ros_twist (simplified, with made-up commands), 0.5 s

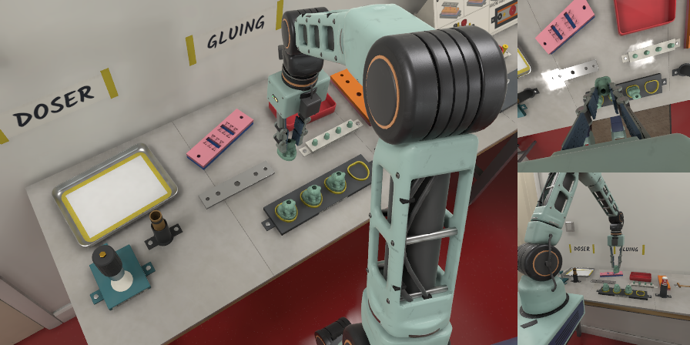R 474 -152 156, 1 2 -100, -1 -100 -2, 26. Base. Camera 37 204 906, 45 -29 -84, -52 -85 1

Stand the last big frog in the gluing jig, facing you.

twist: {linear: {x: -0.108, y: -0.205, z: -0.036}, angular: {x: -0.01, y: 0.01, z: 0.00}}
gripper: {position: 0.017}
cmd_vel: {linear: {x: 0.000, y: 0.000}, angular: {z: 0.000}}
